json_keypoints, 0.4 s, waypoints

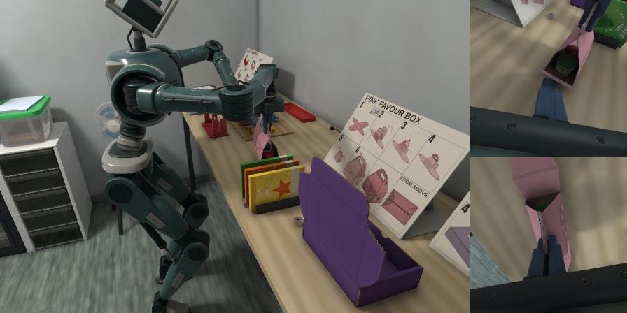R 455 -108 134, 0 -1 -100, 100 3 0, 3. L 448 18 89, 36 -78 -50, -91 -41 -1, 0. Base. Camera 249 -1180 588, 7 89 -46, 99 -10 -4
{"right": {"points": [455.2, -107.1, 253.8, 443.3, -108.3, 133.8, 466.0, -107.6, 133.7]}, "left": {"points": [404.9, 111.7, 149.8, 439.2, 13.5, 89.2, 457.4, 21.7, 89.4]}, "base": [0.0, 0.0, 0.000]}

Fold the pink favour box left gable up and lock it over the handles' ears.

{"right": {"points": [454.8, -106.9, 226.7, 442.2, -108.2, 106.8, 466.3, -107.4, 106.7]}, "left": {"points": [406.0, 78.2, 150.0, 440.4, -20.1, 89.5, 458.6, -11.8, 89.7]}, "base": [-0.1, 0.0, 0.000]}
